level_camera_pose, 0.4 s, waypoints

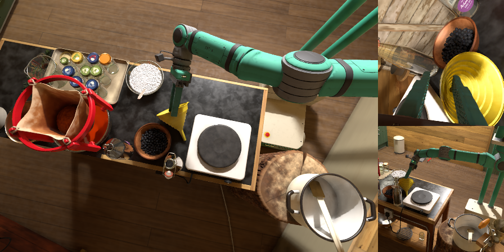R -65 726 211, -20 56 -80, -26 76 60, 40. Camera 1660, 0 98 20, 100 0 0
R484682303480556420474576560040

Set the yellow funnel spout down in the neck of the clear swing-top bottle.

R484682302481556420474576560000
